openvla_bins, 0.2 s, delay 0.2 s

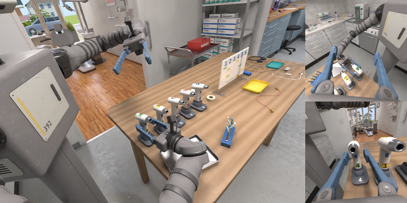R -34 98 652, -67 -27 70, 73 -46 52, 50. L -78 -137 562, -4 81 -58, -91 21 35, 124. Camera 1392, -12 -82 -56

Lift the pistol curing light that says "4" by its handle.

128 128 128 128 128 128 21 128 128 128 128 128 128 255
